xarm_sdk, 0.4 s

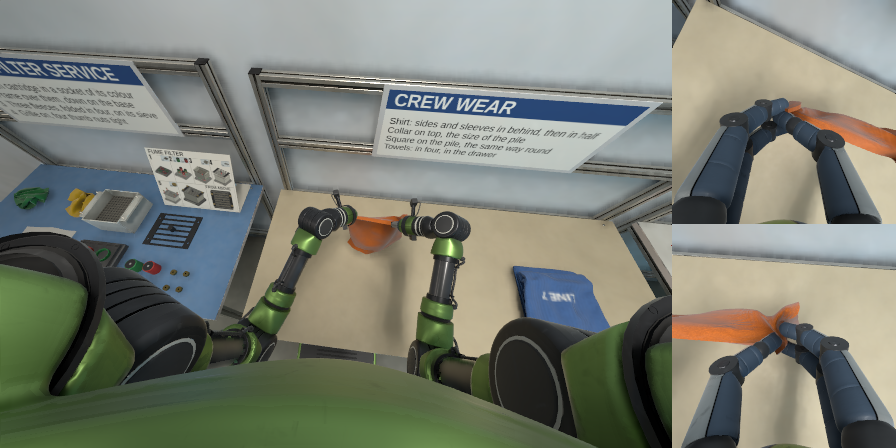R 530 -200 1117, 56 -1 -83, 10 -99 8, 0, tips 0 -11 145, 12 3 146, -12 1 146. L 534 21 1132, 56 0 -83, 23 -96 15, 0, tips 0 -4 142, 12 -4 147, -12 4 142. Base. Head 6 60. Camera 99 6 1828, 49 5 -87, 10 -100 0
right.set_servo_cartesian([530.4, -200.4, 1116.6, 174.4, -33.3, 9.0])
right.set_gripper_position(0)
right.move_thumb(0.0, -10.6, 144.6)
right.move_index(11.5, 3.4, 146.2)
right.move_middle(-11.5, 1.5, 146.2)
left.set_servo_cartesian([534.1, 20.6, 1131.9, 169.5, -32.3, 19.1])
left.set_gripper_position(0)
left.move_thumb(0.0, -3.7, 142.2)
left.move_index(11.5, -3.6, 146.7)
left.move_middle(-11.5, 4.0, 142.3)
base.move(0.0, 0.0, 0.0)
head.move(5.6, 60.2)

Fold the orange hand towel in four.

right.set_servo_cartesian([589.5, -201.2, 1086.5, 174.7, -31.6, 8.8])
right.move_thumb(0.0, 22.1, 123.1)
right.move_index(11.5, -21.6, 130.3)
right.move_middle(-11.5, -24.5, 130.1)
left.set_servo_cartesian([592.5, 20.3, 1101.4, 169.9, -30.5, 18.9])
left.move_thumb(0.0, -29.5, 122.2)
left.move_index(11.5, 24.4, 129.5)
left.move_middle(-11.5, 20.1, 132.2)
base.move(0.0, 0.1, 0.0)
head.move(5.5, 60.2)
